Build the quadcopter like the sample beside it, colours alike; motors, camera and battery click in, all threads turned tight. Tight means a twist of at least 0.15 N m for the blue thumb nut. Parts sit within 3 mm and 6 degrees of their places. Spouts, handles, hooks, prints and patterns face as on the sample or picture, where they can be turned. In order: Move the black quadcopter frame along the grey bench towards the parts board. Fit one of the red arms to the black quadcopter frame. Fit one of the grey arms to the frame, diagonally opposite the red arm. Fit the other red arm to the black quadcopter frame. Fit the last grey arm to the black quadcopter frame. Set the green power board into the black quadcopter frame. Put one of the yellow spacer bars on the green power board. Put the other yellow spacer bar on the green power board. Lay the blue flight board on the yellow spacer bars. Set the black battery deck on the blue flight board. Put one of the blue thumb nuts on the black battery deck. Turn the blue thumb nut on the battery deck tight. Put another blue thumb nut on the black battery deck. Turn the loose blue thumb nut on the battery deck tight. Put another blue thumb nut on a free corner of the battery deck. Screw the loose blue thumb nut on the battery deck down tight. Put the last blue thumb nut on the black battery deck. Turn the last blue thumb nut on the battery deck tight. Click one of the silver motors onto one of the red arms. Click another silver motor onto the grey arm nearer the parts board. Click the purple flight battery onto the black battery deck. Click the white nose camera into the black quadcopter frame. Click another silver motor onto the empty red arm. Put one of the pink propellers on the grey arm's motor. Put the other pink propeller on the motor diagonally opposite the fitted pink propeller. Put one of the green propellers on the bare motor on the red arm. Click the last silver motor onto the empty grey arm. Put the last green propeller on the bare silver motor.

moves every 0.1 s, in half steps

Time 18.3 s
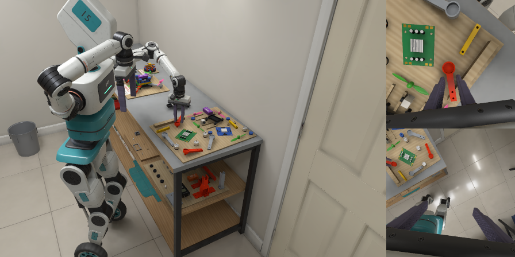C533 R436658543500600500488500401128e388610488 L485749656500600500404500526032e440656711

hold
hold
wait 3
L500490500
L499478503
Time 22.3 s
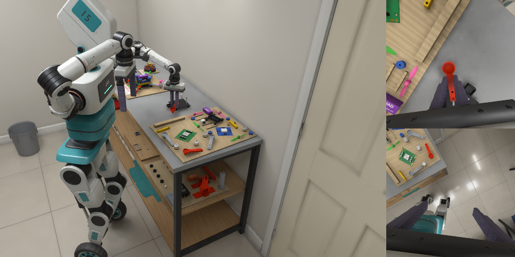C533 R436658543500600500488500401128e388610488 L476747695500600500404500526017e413661731

L500528500e511498495
L502518499
L500512500
L500508500
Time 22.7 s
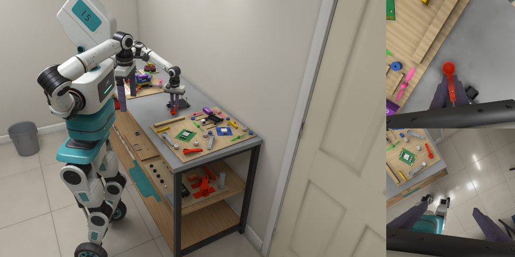C533 R436658543500600500488500401128e388610488 L476751695500600500404500526017e414660730

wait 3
L500502500
L500502500500500500515
hold
hold
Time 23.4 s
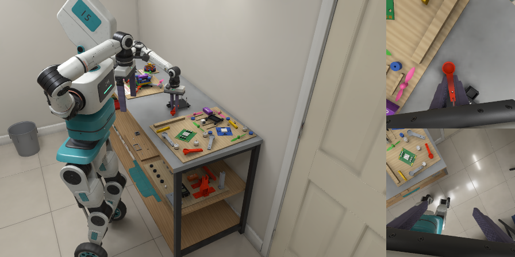C533 R436658543500600500488500401128e388610488 L476751695500600500404500527019e414660730

hold
hold
hold
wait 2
L500490500
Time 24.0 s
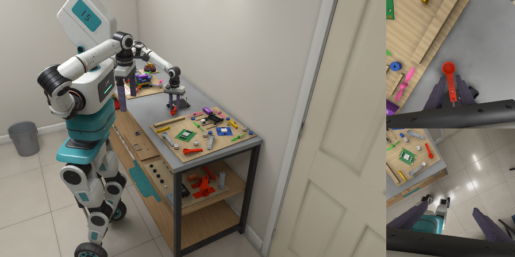C533 R436658543500600500488500401128e388610488 L476751695500600500404500527032e414660730

L500480500
L500466500
L500456500
L500460500
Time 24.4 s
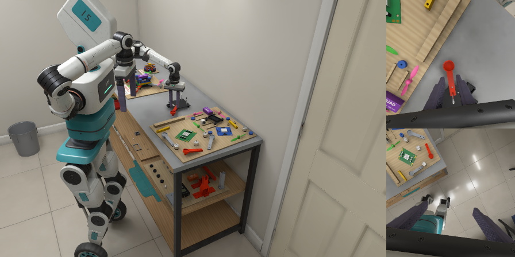C533 R436658543500600500488500401128e388610488 L476745695500600500404500526032e412660731

L500470500
L500482500
L500490500
hold
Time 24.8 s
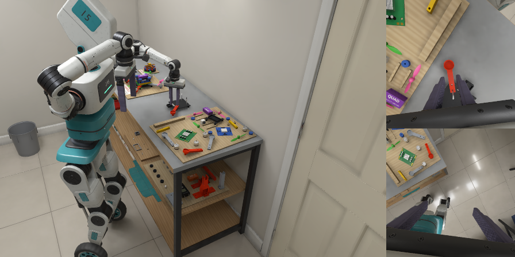C533 R436658543500600500488500401128e388610488 L476740695500600500404500527032e412659731

hold
hold
B500500497
B498500489
B496500477
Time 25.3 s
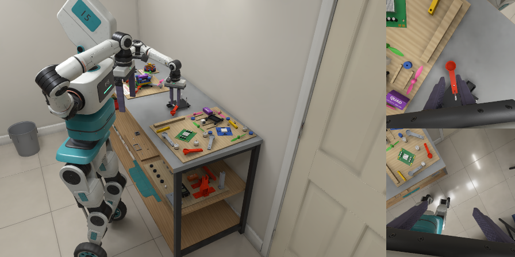C533 R435658542500600500486500401128e387610488 L477740693500600500404500528032e413659731

L501498497 B495500465
B494500453
R499500498 B492501444
B490501436
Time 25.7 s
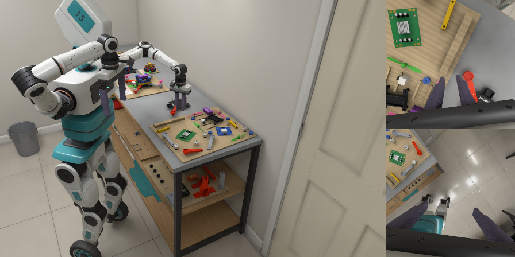C533 R421658532500600500471500404128e368610486 L487740674500600500410500543032e428659723

L500500500 B489501430
B489500426
L501500497 B489501424
B489501424
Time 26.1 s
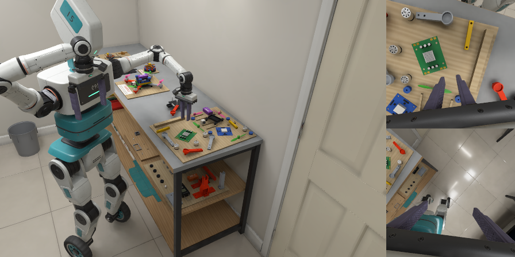C533 R402658523500600500452500412128e338610488 L495740649500600500420500560032e449659707

R500500500 B490501426
B490500430
B491500436
B492501444
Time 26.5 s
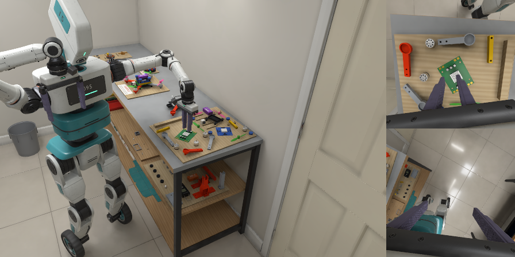C533 R378658517500600500433500426128e310610497 L498740618500600500436500577032e465659687

L501500502 B493501454
B495500465
R501500502 L499500503 B497500476
B498500489
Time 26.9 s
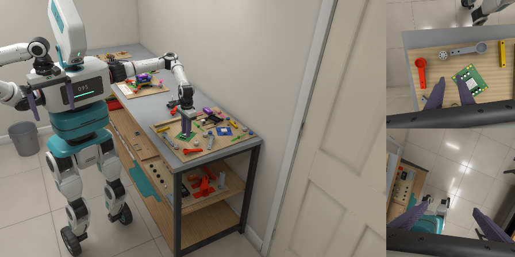C533 R368658516500600500427500432128e296610504 L497740606500600500443500582032e472659675

R503500501 L502500503
hold
hold
hold
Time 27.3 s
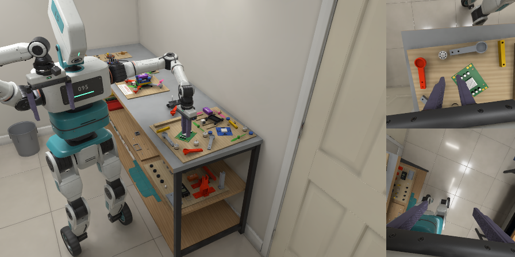C533 R368658516500600500426500432128e296610505 L497740606500600500444500583032e471659676

R500500500
hold
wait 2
L509500499502494499500
L520500498501488497500
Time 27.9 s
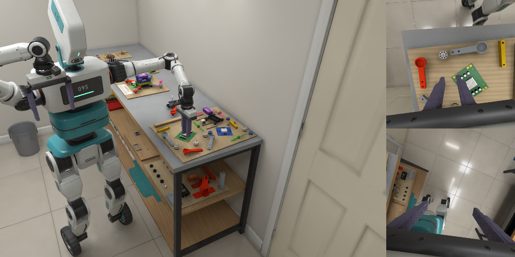C533 R368658516500600500426500432128e296610505 L498740606501600500442500582032e472659675

L535502498502478496500
L548504499505470494500
L554504497505468494500
L555502496505468494500
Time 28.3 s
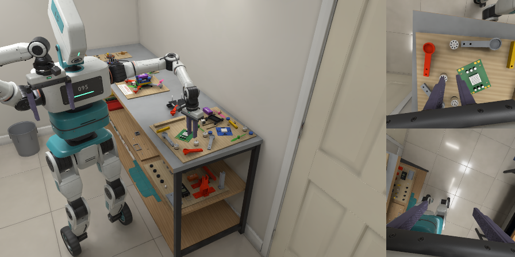C533 R368658516500600500426500432128e296610505 L507740605504600504427500568032e474658670

L554502497508466494500
L554502497508466494500
L554502497507468495500
L552502498507468495500
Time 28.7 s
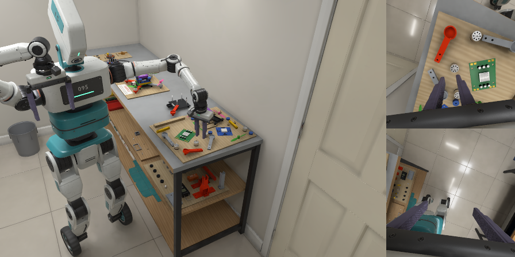C533 R368658516500600500426500432128e296610505 L519741605505599510412500548032e477657660

L550504499508468494500
L550502499508468494500
L540502499505474497500
L529502497503482498500
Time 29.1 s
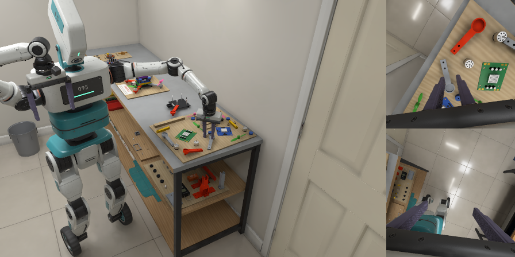C533 R368658516500600500426500432128e296610505 L529741604504598517404500526032e480657649

L519500499503490498500
L510500500502494499500
L503500501
hold
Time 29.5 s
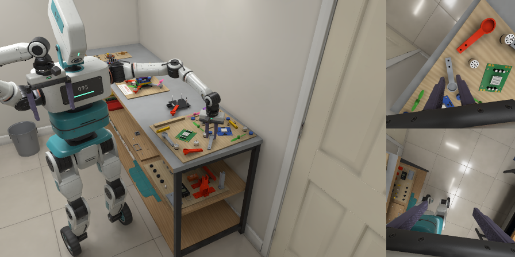C533 R368658516500600500426500432128e296610505 L532741604504598518402500521032e480658646

hold
L501508502
L501518504
L500530507e502506496
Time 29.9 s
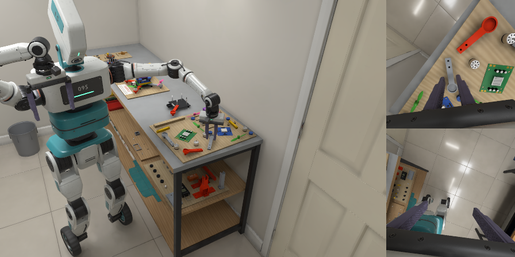C533 R368658516500600500426500432128e296610505 L532743605504598518402500521032e480659646

L503538508e501506494
L502534506e501510497
L501526504
L501514502
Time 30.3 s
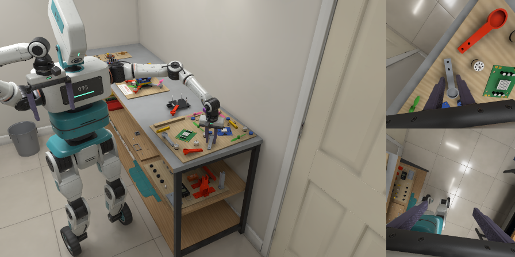C533 R368658516500600500426500432128e296610505 L532750606504598519402500521032e480661645

L501506502
hold
L500502500
hold
hold
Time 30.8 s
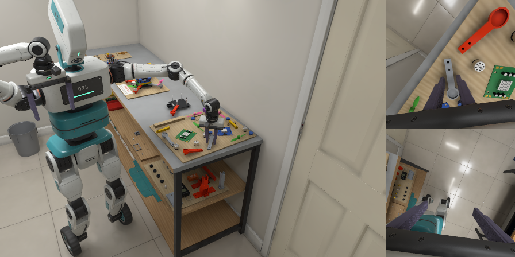C533 R368658516500600500426500432128e296610505 L533751606504598518402500521032e480661645

L500500500502500499468
hold
L500500500500500500500
hold
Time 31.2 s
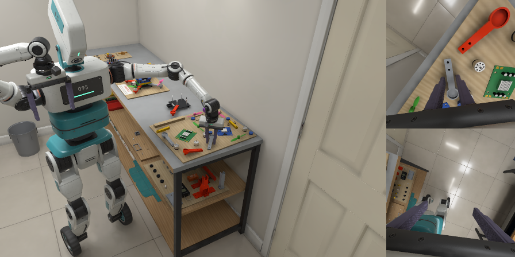C533 R368658516500600500426500432128e296610505 L533751606504598519402500521019e480661645

hold
hold
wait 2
L500488500
L499474503
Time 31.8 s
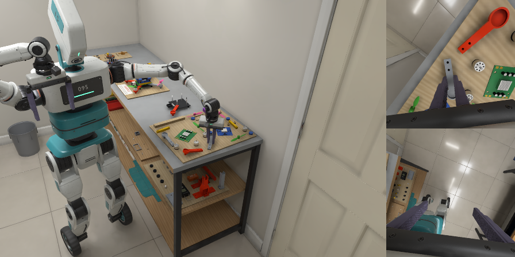C533 R368658516500600500426500432128e296610505 L533751606504598519402500521017e480661645

L495454511
L491442526
L483452556498500501500
L474474586497502502500
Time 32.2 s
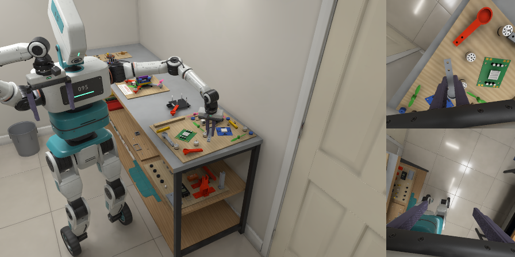C533 R368658516500600500426500432128e296610505 L531740612505598518402501521017e479657655

L468488602495502503500
L468492605
L468492602497500502500
L468492602497500502500
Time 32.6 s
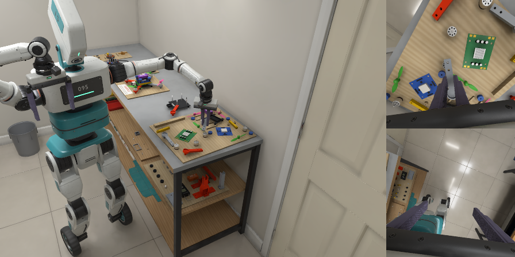C533 R368658516500600500426500432128e296610505 L525738632504599515403501522017e470660679

L470492604497502502500
L470492604
L468492602498500501500e433546565
L468492602497500502500e432544559
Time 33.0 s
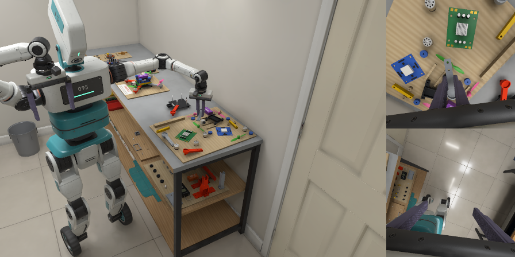C533 R368658516500600500426500432128e296610505 L517736658504599512403501523017e455669696

L468494602497502502500e432540549
L468492605498502501500e432536542
L470492601497502502500e436530534
L468494602497500502500
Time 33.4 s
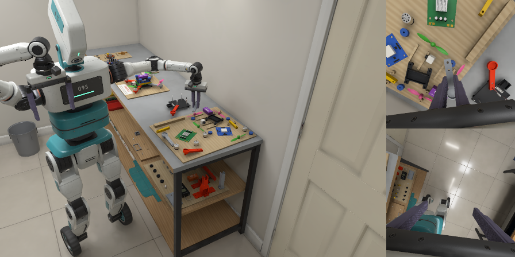C533 R368658516500600500426500432128e296610505 L510734680503600508403501525017e441677706

L470494604498500501500e444498529
L470492604498500501500e448486526
L468490602497502502500e453478523
L468492602e456486518
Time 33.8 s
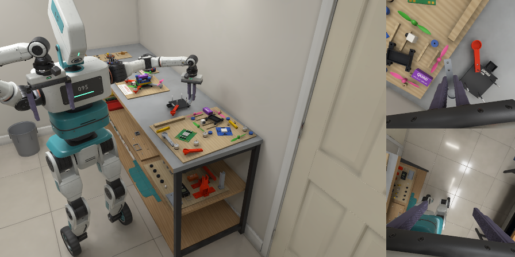C533 R368658516500600500426500432128e296610505 L503732702502600505403500525017e429676712

L470492604498500501500
L468492602496500501500
L470492601e478494508
L471492598498502501500e486492505
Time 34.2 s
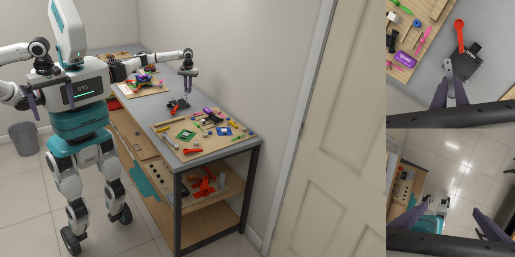C533 R368658516500600500426500432128e296610505 L496731725501600502403501526017e422674714

L474494589e497492502
L478494574498502501500e500492500
L484496555
L489498537
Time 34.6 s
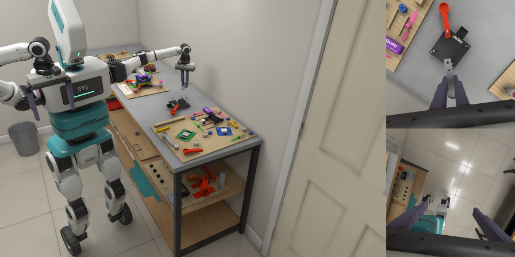C533 R368658516500600500426500432128e296610505 L491729740500600499404501527017e422672714

L493498522
L496498512
L499500506
L501500502
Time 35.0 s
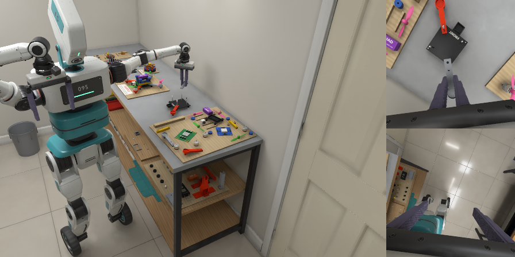C533 R368658516500600500426500432128e296610505 L490729745500600500404500527017e422671714

hold
hold
L499508498
L499514498
L499516498
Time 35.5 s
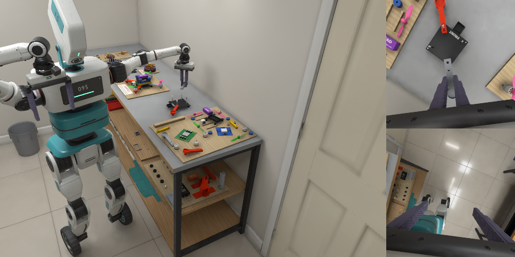C533 R368658516500600500426500432128e296610505 L490731745500600500404500527017e422672714

L499514498
L500514500
L502518499
L502528499
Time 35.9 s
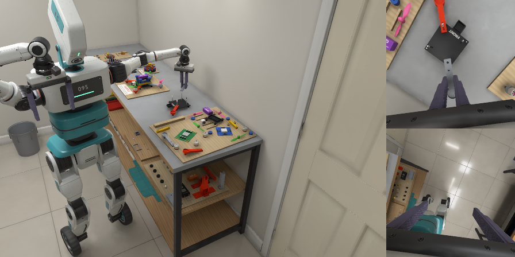C533 R368658516500600500426500432128e296610505 L490734745500600500404500527017e421673714

L500538500
L498544501e501522497
L500548500e502526496
L500546500
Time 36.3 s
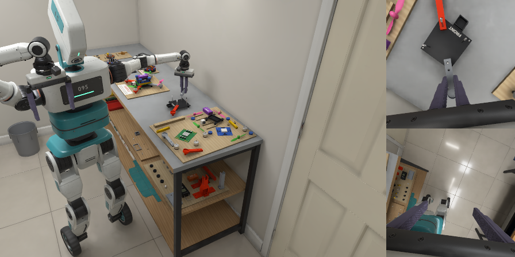C533 R368658516500600500426500432128e296610505 L490744744500600500404500527017e422677713

L500542500
L500532500
L500522500
L500514500
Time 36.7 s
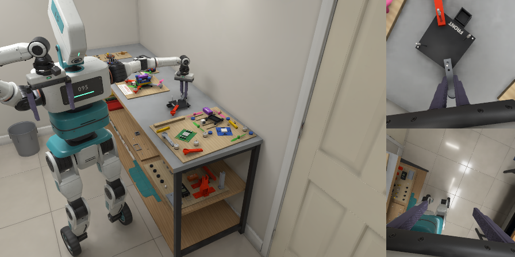C533 R368658516500600500426500432128e296610505 L490750744500600500404500527017e422680713

L500510500
hold
hold
hold
L500502500498500501515
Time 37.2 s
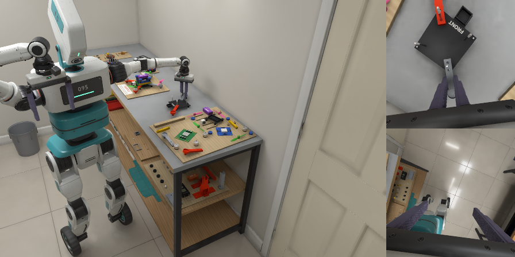C533 R368658516500600500426500432128e296610505 L490752744500600500404500527017e422680713

hold
hold
hold
hold
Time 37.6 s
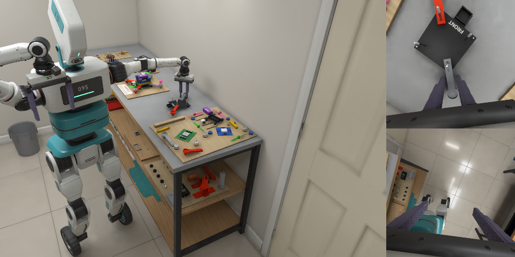C533 R368658516500600500426500432128e296610505 L490752744500600500404500527032e422680713

hold
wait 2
L500488500
L500474500500498500500
L500452490500494500500e493486505
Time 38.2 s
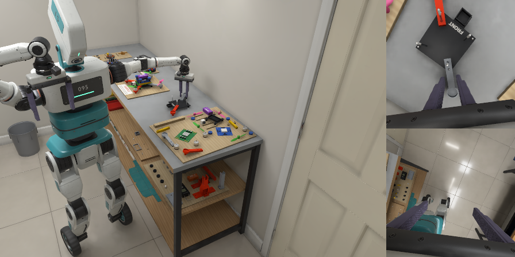C533 R368658516500600500426500432128e296610505 L490750744500600500404500527032e422679713

L503434476502490499500e490484507
L506432452503480501500e485484506
L508444427503470501500e486492505
L510466413503466501500e491504501
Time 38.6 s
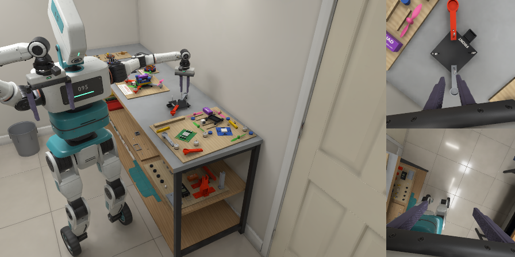C533 R368658516500600500426500432128e296610505 L491736734500600502401500512032e419676714

L510486408502462499500e497508499
L511498407500460500500e503490501
L510502406501462502500
L512504404501462502500
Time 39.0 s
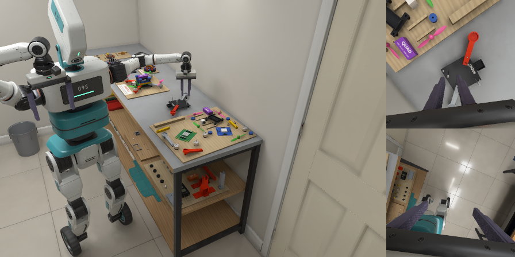C533 R368658516500600500426500432128e296609505 L494734714500600504401500484032e419675714

L512504404501462502500
L510506406501460502500e530506491
L510506406501460502500e538504488
L510504406501462502500e541502486
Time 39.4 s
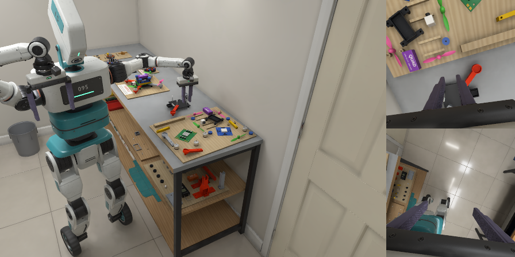C533 R368658516500600500426500432128e296610505 L496735693497600506410500456032e427675712

L510504406501462502500e546500483
L510506406501460502500
L510506406501460502500
L510506406501462502500
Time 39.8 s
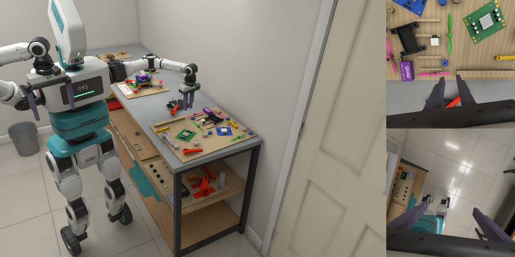C533 R368658516500600500426500432128e296610505 L498736673494600506427500432032e438674708

L510506406502462503500
L510504406501460502500
L510504406501460502500
L510506406499462503500
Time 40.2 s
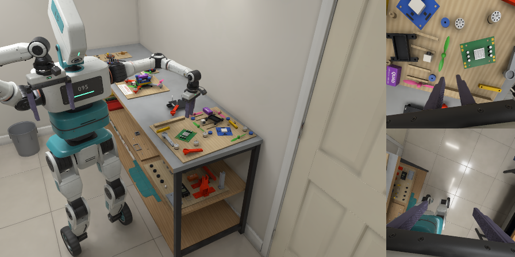C533 R368658516500600500426500432128e296610505 L500737655491599506446501416032e452669699

L510506406499462503500
L510504406499462503500
L509504404499462503500
L509506404499460503500
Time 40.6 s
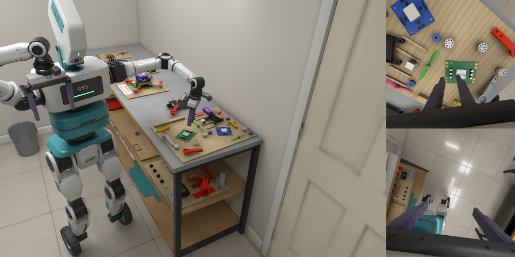C533 R368658516500600500426500432128e296610505 L502739631486599503476500403032e464664687

L510506406499460503500
L512504404499462503500e539478429
L511504403499462503500e537478426
L511504403498462501500e532486427
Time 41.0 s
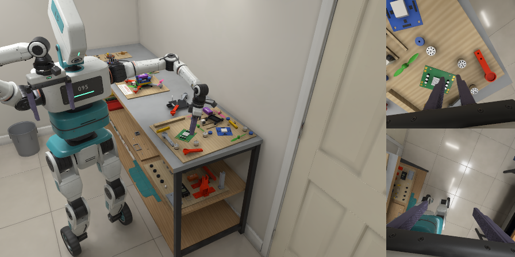C533 R368658516500600500426500432128e296610505 L505740610483599499506500400032e474659671

L510506406498462501500e526490429
L510504413498464501500
L510502420498468501500
L507502437498476501500
